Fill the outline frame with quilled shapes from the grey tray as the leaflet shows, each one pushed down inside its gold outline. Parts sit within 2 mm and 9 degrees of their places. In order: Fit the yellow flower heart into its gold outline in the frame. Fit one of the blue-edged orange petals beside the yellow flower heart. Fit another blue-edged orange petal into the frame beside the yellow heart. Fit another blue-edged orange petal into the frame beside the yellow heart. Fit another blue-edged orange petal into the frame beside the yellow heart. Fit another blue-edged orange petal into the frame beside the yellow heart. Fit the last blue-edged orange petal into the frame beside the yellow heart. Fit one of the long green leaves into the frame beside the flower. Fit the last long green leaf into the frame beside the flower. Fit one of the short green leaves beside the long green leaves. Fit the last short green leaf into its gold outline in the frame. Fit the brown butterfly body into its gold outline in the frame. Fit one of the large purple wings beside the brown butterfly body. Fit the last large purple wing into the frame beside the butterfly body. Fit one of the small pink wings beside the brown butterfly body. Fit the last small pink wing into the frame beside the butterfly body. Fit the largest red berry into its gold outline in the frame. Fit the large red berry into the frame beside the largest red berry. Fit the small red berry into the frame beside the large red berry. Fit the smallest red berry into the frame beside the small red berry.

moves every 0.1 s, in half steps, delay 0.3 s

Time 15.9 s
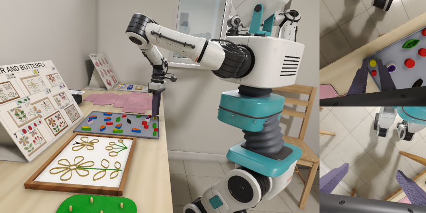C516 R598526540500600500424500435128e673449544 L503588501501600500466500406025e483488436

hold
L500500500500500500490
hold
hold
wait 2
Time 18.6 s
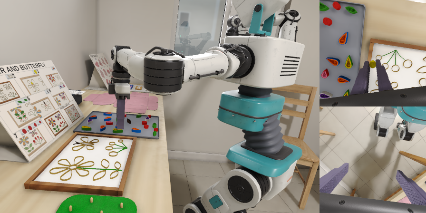C516 R598526540500600500424500435128e673449544 L467577424501600501533501406017e508516359

L450510394498474502500e524514487
L450512396498472502495e515508492
L456514407498474500500e509502495
L460514423498478500500e500498500
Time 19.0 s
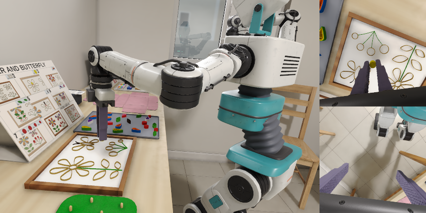C516 R598526540500600500424500435128e673449544 L456578400501600501552501415017e515520354

L470514443496482503500e498498500
L481512464498488502500e500500500
L490506483
hold
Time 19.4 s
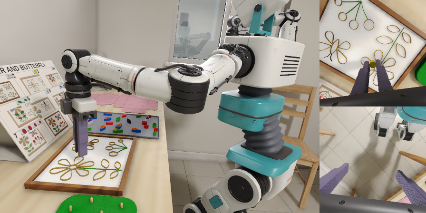C516 R598526540500600500424500435128e673449544 L447582381501600501567500426017e516520354

L498500500498500500500
hold
hold
hold
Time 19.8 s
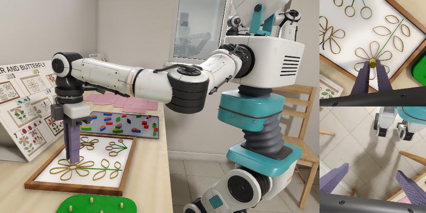C516 R598526540500600500424500435128e673449544 L445583378500600500570500428017e516520354

L500508500
L500516500
L500518500
L500516500
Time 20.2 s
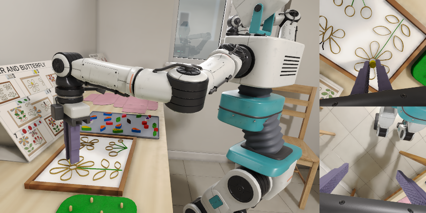C516 R598526540500600500424500435128e673449544 L445584378500600500570500428017e516520354

L500514502
L500512502
L500508500
hold
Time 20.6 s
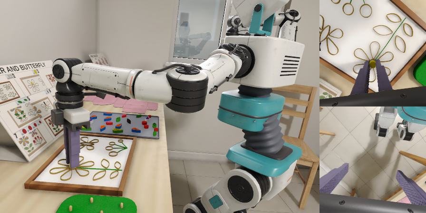C516 R598526540500600500424500435128e673449544 L445587378500600500570500428017e516520354

hold
L500504500502500500510
L500504500500500500508
hold
hold
